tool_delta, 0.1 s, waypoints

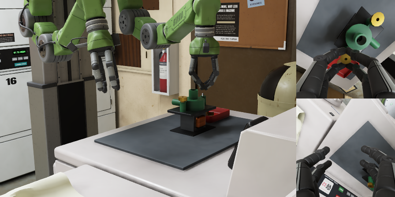R -110 199 1061, 18 95 -25, 1 25 97, 68, tips 18 -42 147, 18 42 147, -18 42 146, -18 -42 147. L 171 234 1235, 0 100 0, -99 0 10, 0, tips 19 6 146, 18 -5 147, -18 -5 146, -18 6 146. Base. Camera 378, 0 22 98, 100 2 0

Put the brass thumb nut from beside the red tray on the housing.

R500500500499499500501t500499500m500501500r500499500 L500500504500500501500t500489494i500517492m500514493r500485493 B500500500
